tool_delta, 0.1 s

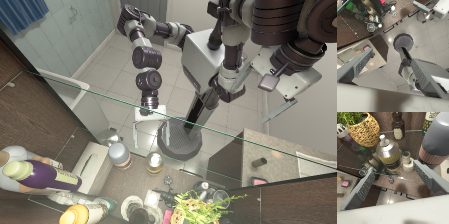R -6 548 189, 10 59 -80, -99 0 -12, 104. L 249 309 230, 0 100 0, -47 0 88, 104. Camera 631, 8 86 51, 100 -10 0

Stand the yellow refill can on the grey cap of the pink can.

R499498548500500500500 L499501500500500500500
